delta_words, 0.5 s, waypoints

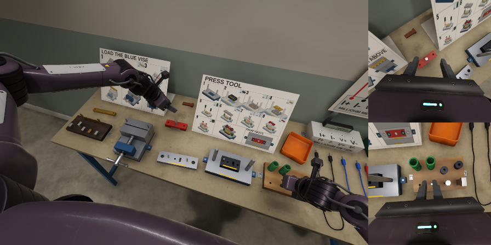R 406 669 222, 15 87 47, 95 0 -31, 15. L -62 574 535, 47 84 28, 52 0 -85, 57. Base. Camera 1617, 0 80 61, 100 0 0

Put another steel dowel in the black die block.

R right 5 down 24 away 1 cw 1 L right 0 tipaway 0
